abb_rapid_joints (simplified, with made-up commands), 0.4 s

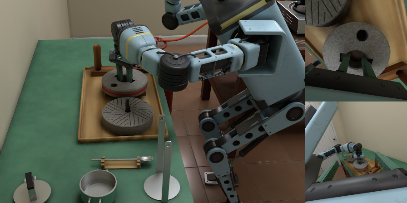R joints 84 34 13 142 -83 81 13, 378 -171 363, 43 90 -7, 90 -43 5, 110. L joints 124 36 -84 98 -89 96 115, 539 167 58, -2 1 -100, 79 -61 -2, 35. Torso joints 283. Camera 474 1429 795, -3 -83 -55, -100 2 3
T_ROB_R: MoveAbsJ [83.9,33.8,12.9,141.5,-83.4,80.9,13.5], v10, fine, tool0;
T_ROB_R: g_MoveTo 110.0;
T_ROB_L: MoveAbsJ [124.1,35.6,-84.3,97.7,-89.2,96.1,114.7], v10, fine, tool0;
T_ROB_L: g_MoveTo 34.7;
Set_torso [283.3];

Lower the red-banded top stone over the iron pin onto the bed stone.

T_ROB_R: MoveAbsJ [83.8,33.8,13.0,141.7,-83.3,80.9,13.6], v10, fine, tool0;
T_ROB_L: MoveAbsJ [127.7,35.1,-81.2,96.4,-85.7,100.4,97.2], v150, fine, tool0;
T_ROB_L: g_MoveTo 61.8;
